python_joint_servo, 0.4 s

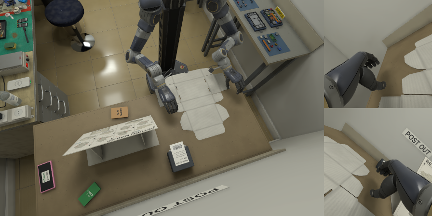R joints 59 36 -63 104 30 -50 5, 593 -220 75, 49 11 -87, 85 18 50, 61, tips 15 8 125, 21 84 126, 4 84 125, -12 85 122, -28 87 109. L joints 42 47 -80 105 -16 -81 68, 590 193 76, 49 19 -85, -80 -29 -53, 61, tips 15 -8 124, 21 -84 125, 4 -84 125, -12 -85 122, -28 -87 110. Torso joints 528. Base. Camera 899 -408 983, -33 13 -94, 29 96 3
right.servo_j([1.031, 0.622, -1.099, 1.811, 0.524, -0.873, 0.096])
right.gripper.move(0.061)
right.move_thumb(0.015, 0.008, 0.125)
right.move_index(0.021, 0.084, 0.126)
right.move_middle(0.004, 0.084, 0.125)
right.move_ring(-0.012, 0.085, 0.122)
right.move_little(-0.028, 0.087, 0.109)
left.servo_j([0.726, 0.824, -1.399, 1.824, -0.273, -1.415, 1.183])
left.gripper.move(0.061)
left.move_thumb(0.015, -0.008, 0.124)
left.move_index(0.021, -0.084, 0.125)
left.move_middle(0.004, -0.084, 0.125)
left.move_ring(-0.012, -0.085, 0.122)
left.move_little(-0.028, -0.087, 0.110)
torso.move(0.528)
base.move(0.000, 0.000, 0.000)

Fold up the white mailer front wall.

right.servo_j([1.042, 0.613, -1.103, 1.827, 0.521, -0.878, 0.093])
right.move_thumb(0.015, 0.008, 0.124)
right.move_index(0.021, 0.084, 0.125)
right.move_little(-0.027, 0.087, 0.110)
left.servo_j([0.734, 0.820, -1.405, 1.841, -0.280, -1.421, 1.182])
left.gripper.move(0.060)
left.move_thumb(0.014, -0.008, 0.125)
left.move_index(0.021, -0.085, 0.126)
left.move_middle(0.004, -0.085, 0.125)
left.move_little(-0.027, -0.087, 0.110)
base.move(-0.011, 0.001, 0.001)
